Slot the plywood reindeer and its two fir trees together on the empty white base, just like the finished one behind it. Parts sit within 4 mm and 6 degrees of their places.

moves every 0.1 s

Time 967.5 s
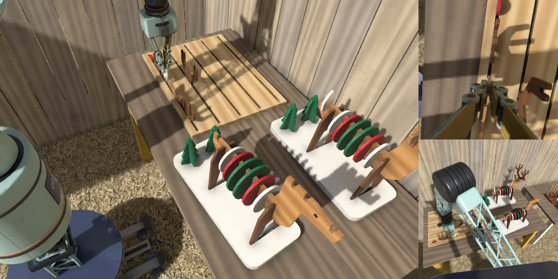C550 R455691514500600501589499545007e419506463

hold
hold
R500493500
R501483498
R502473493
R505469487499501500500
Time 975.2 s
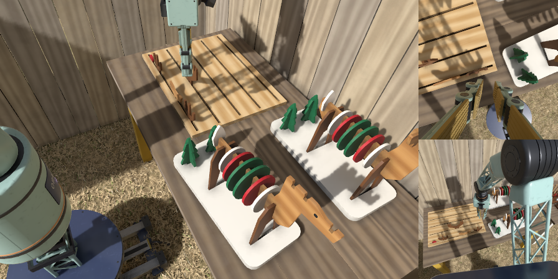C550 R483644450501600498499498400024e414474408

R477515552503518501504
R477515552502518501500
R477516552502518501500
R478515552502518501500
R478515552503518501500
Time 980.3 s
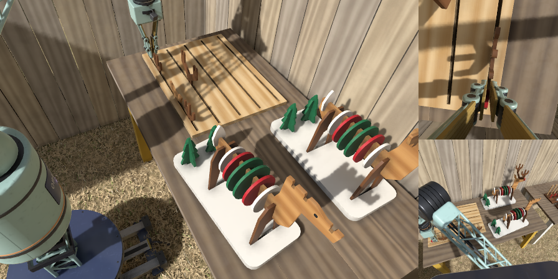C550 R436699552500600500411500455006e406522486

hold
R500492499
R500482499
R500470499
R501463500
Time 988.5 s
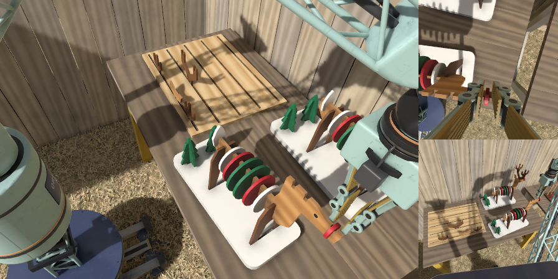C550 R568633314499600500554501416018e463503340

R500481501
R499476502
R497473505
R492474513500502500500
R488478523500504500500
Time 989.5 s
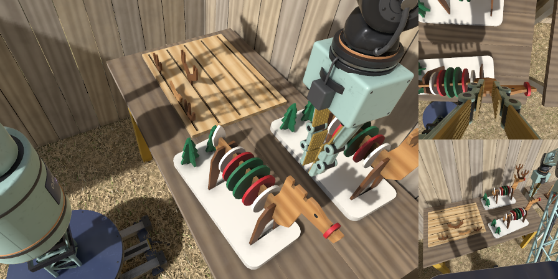C550 R553620340500600499535499406018e447487354

R473514549501514501503
R473515548501514501500
R473515548501514501504
R474515547502514501500
R474516547502515501500
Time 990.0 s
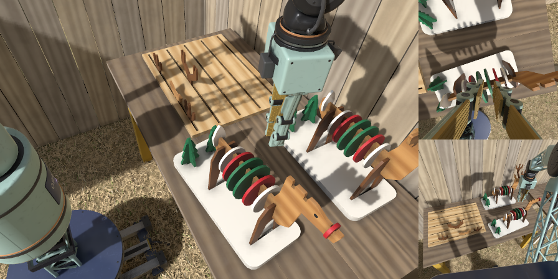C550 R538628365501600499510499400022e439481366

R474515547502515501500
R473516548501515501504
R474515548501515501500
R474515548501516501500
R474515548502516501500
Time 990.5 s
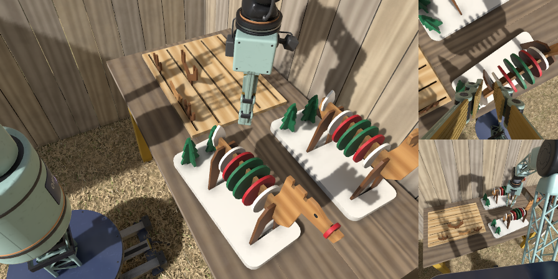C550 R524636390500600498481498402026e433478378

R473516548502516501504
R473516548502516501500
R474516548502516501500
R474516547502515501500
R474516548502515501500
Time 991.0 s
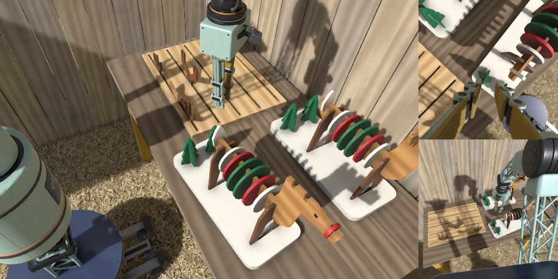C550 R511644413500600499456499410030e429477390

R474515548501515501500
R474515548501515501500
R474516548502515501500
R474517549502515501500
R474516548502514501500
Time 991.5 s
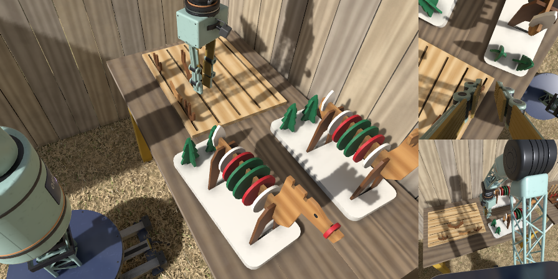C550 R495653440500600498431499428030e427479405

R474516548502514501500
R474518547502513501500
R475521547502513501500
R476524546502512500500
R476527544502511500500
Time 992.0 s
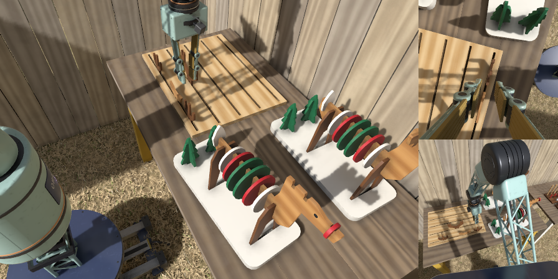C550 R482664464500600498416499446030e425484421

R477532542502510501500
R480536538502508501500
R484539532502505501500
R488540525
R493537515
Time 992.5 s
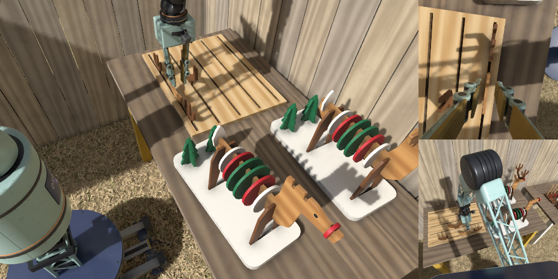C550 R472683481499600498410498456030e429495440

R497531508
R500522503
R500514501
R500507500
hold
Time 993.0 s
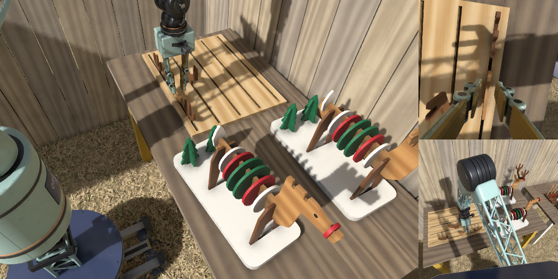C550 R471692482499600499411499455030e434502446

hold
hold
R500506500
R500513500500500499500
R500521500
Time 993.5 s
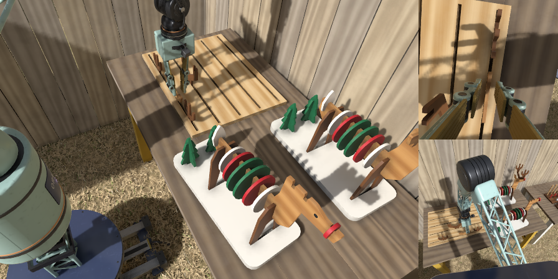C550 R472695482499600500411499455030e435504447

R500524500
R500521500
R500514500
R500506500
hold
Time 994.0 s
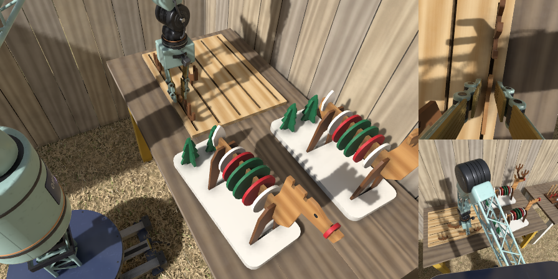C550 R472703482500600500411499455030e439510451

hold
R500499499500500500470
R500500500
hold
hold
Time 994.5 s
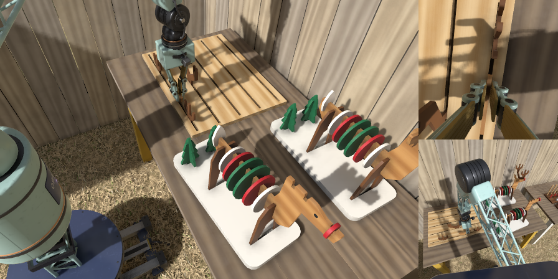C550 R472703482500600500411499455008e439510451

hold
hold
R500499500
R500495500
R500490500
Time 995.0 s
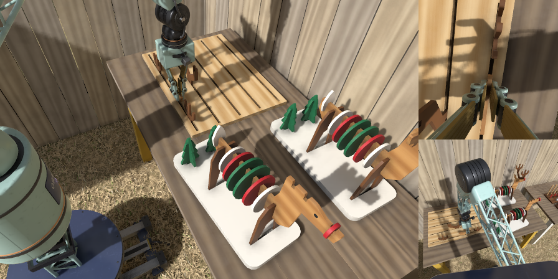C550 R472702482500600500411499455007e439509451

R500486500
R500485500
R500487500
R500491500
hold
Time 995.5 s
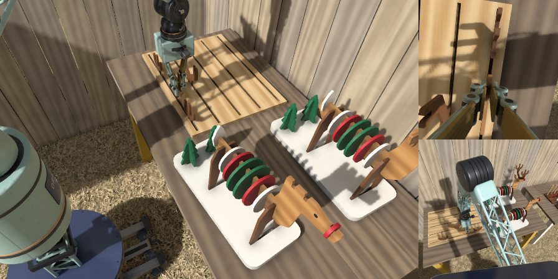C550 R472696482500600500411500455007e436505448

hold
hold
hold
R501491499
R501482498
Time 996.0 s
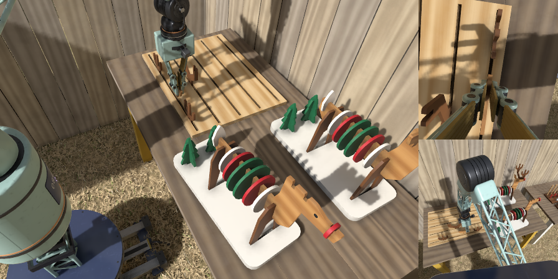C550 R472694482500600500411500455007e435504447

R503472494
R506468488500499500500
R512463478500496501500
R517461469500492501500
R521464463500489501500
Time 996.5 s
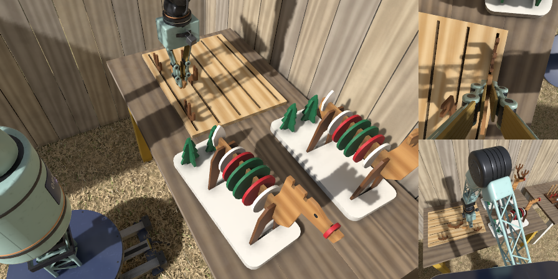C550 R478675472500600501415500448007e430492433

R522468459499488500500
R524472456498487500500
R525474454498485500500
R526476454498484500500
R526477454499484499500
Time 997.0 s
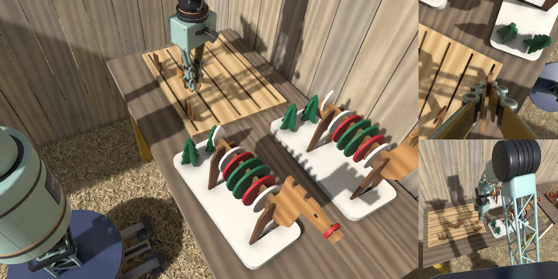C550 R490661449499600502431501427007e429483413

R526477453498484499500
R526477453498483499500
R526477454498482499500
R526477453498482499500
R526477453498482500500
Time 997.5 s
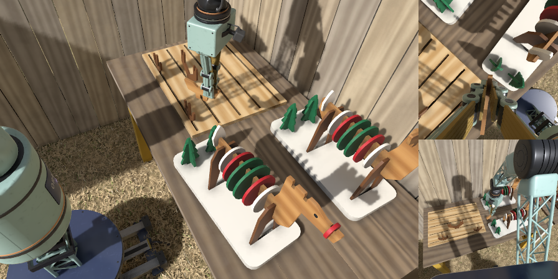C550 R504648424499600502457502410007e428478397

R526477453498482500500
R527478453498482499500
R526477453499482499500
R526477453499482499500
R527477453498482499500
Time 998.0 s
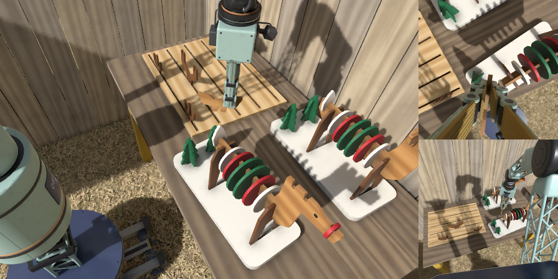C550 R518636400499600503489503401007e429476383

R527477453498482499500
R526477453498482499500
R526477453499483499500
R526477453499483499500
R527477453498484499500
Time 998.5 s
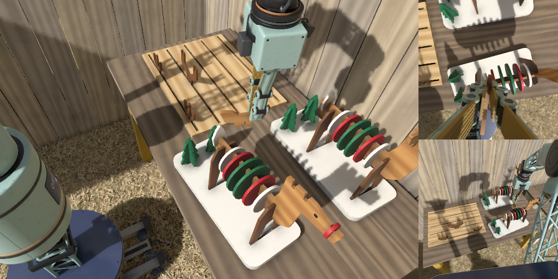C550 R530625378499600503518503402007e431477371

R527478453498484499500
R526478453498484499500
R526479453499485499500
R526481453499486499500
R527486453499486499500
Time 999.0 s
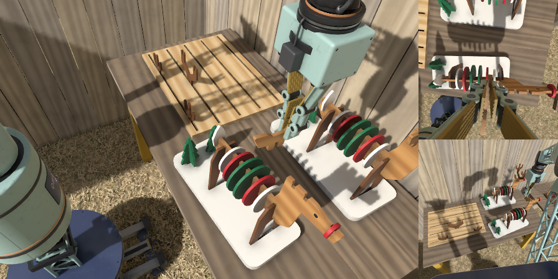C550 R545612352499600503547503412007e437480361

R524494458498489499500
R521503465498493499500
R515512475
R510520483
R505519492
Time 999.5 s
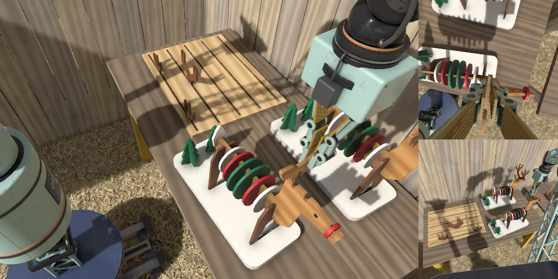C550 R553616337499600502554502416007e445486353

R502514498
R500507500
hold
hold
R500503500
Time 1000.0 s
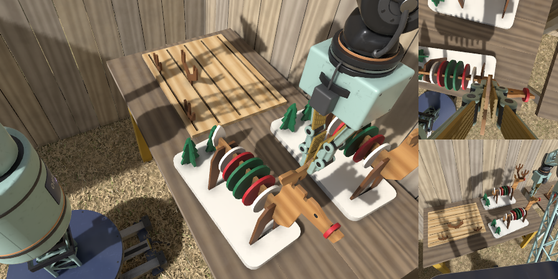C550 R553619337500600501554501416007e446487353

R500507500
R501510500
R501511500
R500513500
R500516500
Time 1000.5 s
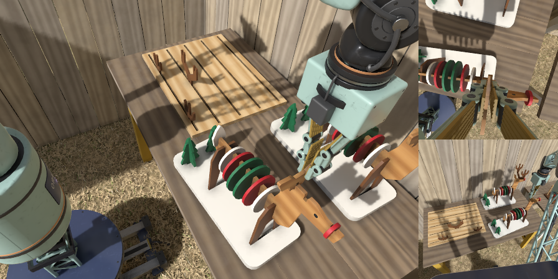C550 R553625337500600501554501416007e448489353

R500516500
R500515500
R500510500
R500506500
R500503500
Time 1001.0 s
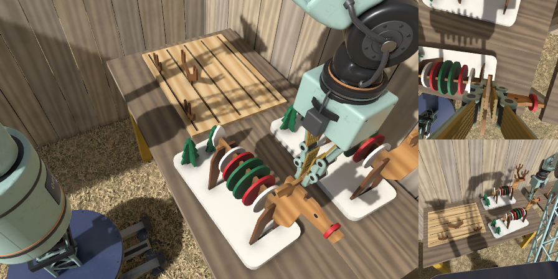C550 R553630337500600501554501416007e451490352

hold
hold
R500501500500500500511
hold
hold
hold
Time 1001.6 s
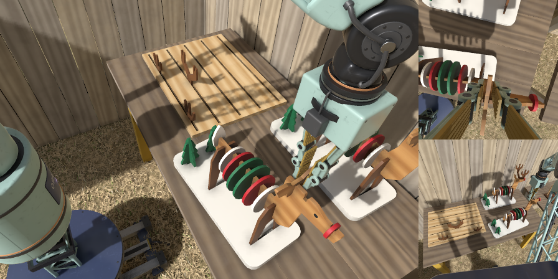C550 R553631337500600501554501416018e451490352

hold
hold
hold
hold
hold
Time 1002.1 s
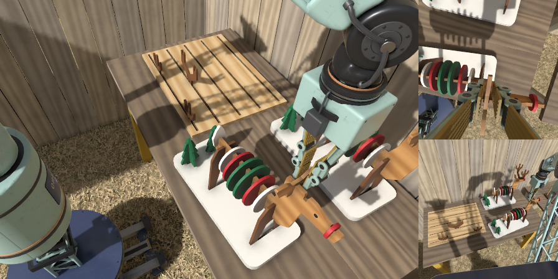C550 R553631337500600501554501416018e451490352

R500492500
R500484500
R500476500
R500474500
R499472502
